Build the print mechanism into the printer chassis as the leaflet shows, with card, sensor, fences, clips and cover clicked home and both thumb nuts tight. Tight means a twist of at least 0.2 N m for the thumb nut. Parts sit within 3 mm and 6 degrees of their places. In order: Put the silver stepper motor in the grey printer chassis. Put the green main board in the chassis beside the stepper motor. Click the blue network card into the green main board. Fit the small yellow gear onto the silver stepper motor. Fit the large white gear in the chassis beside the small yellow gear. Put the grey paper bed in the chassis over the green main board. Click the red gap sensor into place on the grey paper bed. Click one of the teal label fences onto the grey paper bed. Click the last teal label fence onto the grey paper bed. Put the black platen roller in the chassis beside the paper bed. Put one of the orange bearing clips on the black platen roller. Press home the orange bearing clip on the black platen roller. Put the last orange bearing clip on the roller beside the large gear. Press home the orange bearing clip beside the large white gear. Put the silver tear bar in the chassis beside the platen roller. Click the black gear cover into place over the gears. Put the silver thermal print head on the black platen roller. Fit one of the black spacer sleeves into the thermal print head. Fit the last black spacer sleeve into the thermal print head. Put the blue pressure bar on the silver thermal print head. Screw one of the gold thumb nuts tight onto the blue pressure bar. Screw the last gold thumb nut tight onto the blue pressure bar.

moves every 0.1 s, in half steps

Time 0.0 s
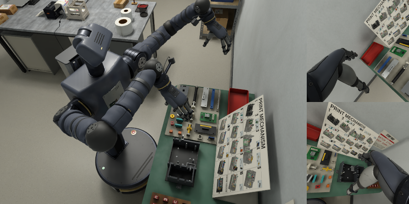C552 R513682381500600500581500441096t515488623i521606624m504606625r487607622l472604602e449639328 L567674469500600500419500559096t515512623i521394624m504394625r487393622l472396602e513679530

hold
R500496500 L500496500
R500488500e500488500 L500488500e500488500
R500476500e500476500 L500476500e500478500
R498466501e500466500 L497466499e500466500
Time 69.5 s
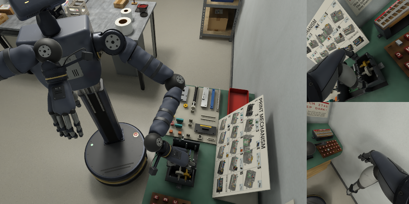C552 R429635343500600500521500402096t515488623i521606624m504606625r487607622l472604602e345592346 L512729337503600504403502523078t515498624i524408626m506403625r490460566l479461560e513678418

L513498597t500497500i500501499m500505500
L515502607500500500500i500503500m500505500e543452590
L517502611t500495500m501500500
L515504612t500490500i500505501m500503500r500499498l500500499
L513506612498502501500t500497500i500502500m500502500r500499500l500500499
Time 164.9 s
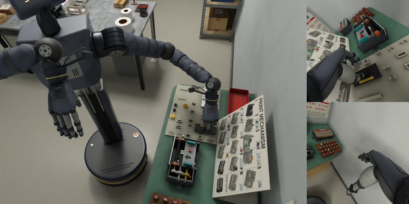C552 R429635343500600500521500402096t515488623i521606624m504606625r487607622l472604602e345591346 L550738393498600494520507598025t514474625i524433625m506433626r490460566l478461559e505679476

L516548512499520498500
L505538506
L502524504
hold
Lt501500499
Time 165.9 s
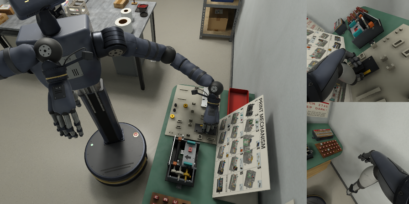C552 R429635343500600500521500402096t515488623i521606624m504606625r487607622l472604602e345591346 L552745394498600494526507596025t515473624i524433625m506434625r490460566l478461559e506682472

L500500496m500505500
Li500504500m500504500
L502500499498502501500t500497500i500505500m500504500
Lt500497500m500505500
Li500505500
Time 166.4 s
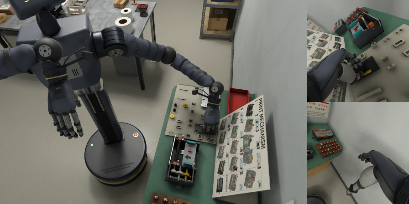C552 R429635343500600500521500402096t515488623i521606624m504606625r487607622l472604602e345591346 L552745394498600493526507596013t515469624i524440625m506441625r490460566l478461559e506682471

Lt500497500i500505500m500499500
Lt500501500i500505500
L498492501t500494499i499502499m500504499
L497484499t502482494i498507496m499510496r500500497l501500498
L496470495t504471488i497511494m499515493
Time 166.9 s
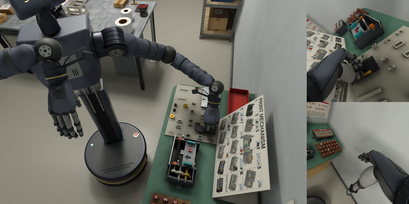C552 R429635343500600500521500402096t515488623i521606624m504606625r487607622l472604602e345591346 L552743394498600493526507596009t515467624i523443625m506443625r490460565l479461558e506682472

L492458488t504471487i498513494m499514493r500500497l501499497
L484448474i498514494r500500497
L476442460t503473488i498515494r500500497l501500498
L467438445r500500497l500500498e521474497
L460438435m499514493r500500497l500500498e526474489
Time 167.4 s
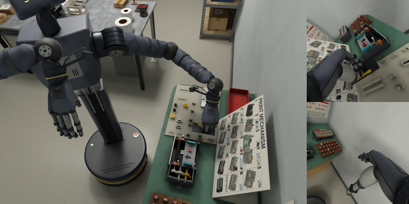C552 R429635343500600500521500402096t515488623i521606624m504606625r487607622l472604602e345591346 L545728383498600493526507596008t516466623i524442625m506443625r490460560l479460555e509677473

L454442431
L454446426500500500500t502473488r500499497l500499498
L452452423
L451456419
L449460420r499499499l500499498
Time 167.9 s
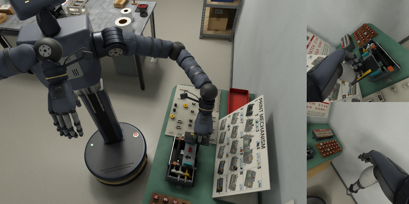C552 R429635343500600500521500402096t515488623i521606624m504606625r487607622l472604602e345591347 L532714362498600494526507596008t515466624i524442625m504443625r490459557l479459552e517670464

L448466418
L447474416
L446482414m501514493r500499499
L446498414
L447516416
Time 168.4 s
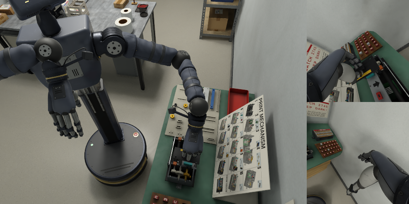C552 R429635343500600500521500402096t515488623i521606624m504606625r487607622l472604602e345591347 L518711340498600494526506596008t515466624i524443625m507443625r490458556l478458551e521670446

L456540430
L466560448500500500500
L481566471
L491562491
L497550499
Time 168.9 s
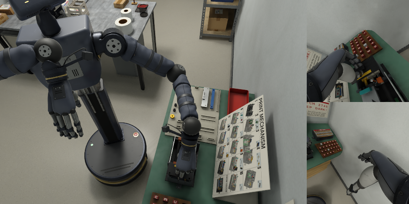C552 R429635343500600500521500402096t515488623i521606624m504606625r487607622l472604602e345591347 L512726330498600494526506596008t515466624i524443625m508443625r490458556l478458551e515681434

L498536501
L500518500
hold
hold
hold
hold
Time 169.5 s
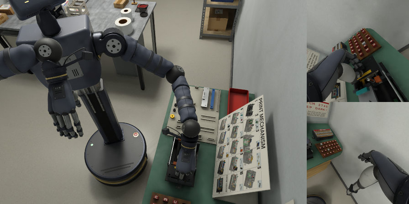C552 R429635343500600500521500402096t515488623i521606624m504606625r487607622l472604602e345591346 L512729330498600494526506596008t515466624i524443625m508443625r490458556l478458551e513682434

L500500500498500496500
L500502500498500495500
L500506500
L500510500
L500512500
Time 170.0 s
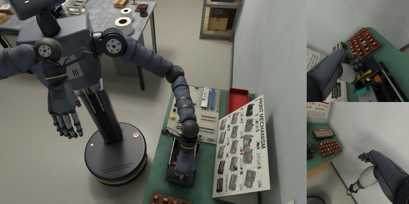C552 R429635343500600500521500402096t515488623i521606624m504606625r487607622l472604602e345591346 L512731330500600493526507596008t515466624i524443625m507443625r490458556l478458551e513683434

L500512500
L498512501
hold
L498502501
hold
hold
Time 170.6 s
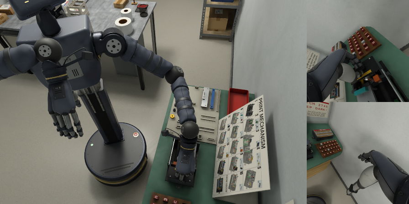C552 R429635343500600500521500402096t515488623i521606624m504606625r487607622l472604602e345591346 L512733330501600493526507596008t516466624i524443625m507443625r490458556l478458551e512684434

L498512501t504468485i496516493m497517491r500499500
L498520501t504465483i496518493m497519490
L498528501t504464482
L498534501i497518492m495518490
L498534501
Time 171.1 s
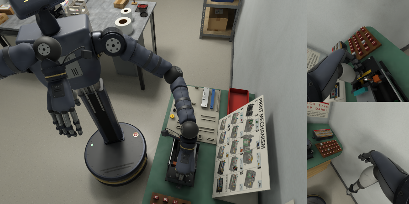C552 R428635344500600500521500402096t515488623i521606624m504606625r487607622l472604602e345591346 L512733330501600491526508596007t515466623i521443625m508443625r490457556l478458551e512684434

hold
L503524501
L503514501
L503504501
L503496501
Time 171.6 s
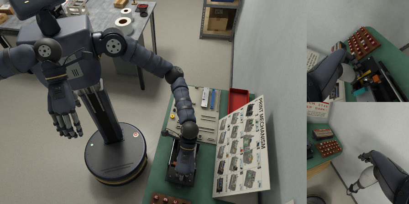C552 R429635343500600500521500402096t515488623i521606624m504606625r487607622l472604602e345591346 L512733330500600493527507596007t514466624i520443625m506443625r490457556l478458551e512684434

hold
L502496499
L500496500499500498500
hold
hold
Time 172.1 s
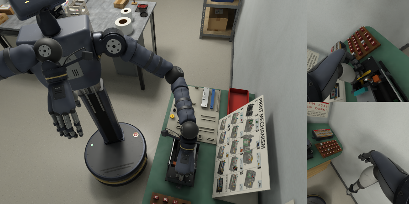C552 R429635343500600500521500402096t515488623i521606624m504606625r487607622l472604602e345591347 L512733330501600493527506596007t514466624i520443625m506443625r490457556l478458551e512684434

Lt504472488i500515494m499514493
L503496501500498500500t501490497i501505498m500505498
Lt500501500i500499500m500499500
L501496502500500500500t499502500i499498500m499498500
L500494500t499503500i499497500m499497500
L500490500t499504500i499497500m500497500
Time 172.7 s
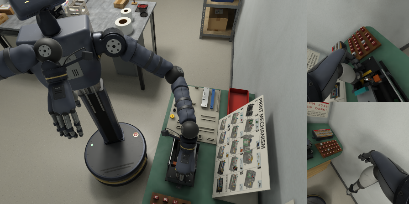C552 R429635343500600500521500402096t515488623i521606624m504606625r487607622l472604602e345591347 L513732330501600493527507596013t514468624i520440625m506440625r490457556l478458551e513683434

L498484501t500505500i501494500m500493500r500502503l500502504
L500480504i502495500r500503504l500501503
L506474517500494500500t501502500m500496500r500502507l501502506
L514472535500488500500i502498500l500501503
L523474560500478500500i502499500r500501503l500500503
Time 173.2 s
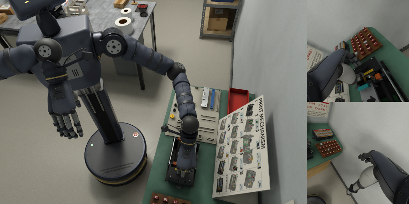C552 R429635343500600500521500402096t515488623i521606624m504606625r487607622l472604602e345591346 L514726333501600493522507597024t515473624i522434625m506434625r490460563l478460556e515680439

L530482581501470502500r500500502l500500502e517464587
L534488595499464503500r500500502e505470599
L537494602500462500500r500500502e483492604
L539500607500460500500r500500502l501500501e463510604
L544502614501456502500e448516604
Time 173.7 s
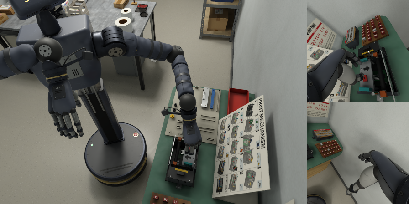C552 R429635343500600500521500402096t515488623i521606624m504606625r487607622l472604602e345591346 L522723356503600493493508599024t515473624i524434625m507434625r490460565l478460558e513675466

L547506619503454501500e437520598
L547508619503454501500l500501501
L547510619503456501500
L547512619502456499500
L547516619500454500500
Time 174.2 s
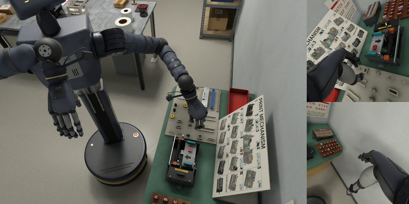C552 R429635343500600500521500402096t515488623i521606624m504606625r487607622l472604602e345591346 L536725391505600494449507586024t515473624i524434625m507434625r490460566l479461560e494680490

L544518618501454502500
L544520618503456501500
L544524618502456499500
L544526618500454500500
L543528615501456502500
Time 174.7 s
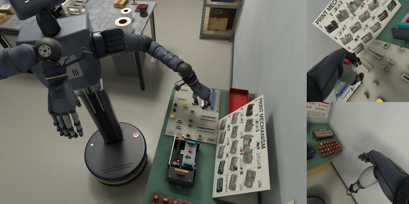C552 R429635343500600500521500402096t515488623i521606624m504606625r487607622l472604602e345591346 L548730423506600496418507557024t515473624i524434625m507434625r490460566l479461560e474683501

L541530606501458502500
L538532599500462500500
L532536580500470500500
L523540560502476499500
L513538534502486499500
